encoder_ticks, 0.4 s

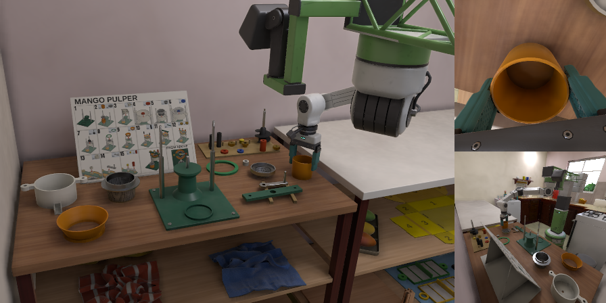R joints 53 88 -117 70 -82 64 -105, 860 -168 52, 0 0 -100, 86 50 0, 81. Torso joints 404. Base. Camera -360 632 703, 85 -35 -40, -36 -93 4
2650,3046,722,2840,1114,2780,856,81,404,0,0,2048

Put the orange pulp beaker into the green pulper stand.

2657,3067,731,2858,1122,2794,862,74,404,0,0,2048
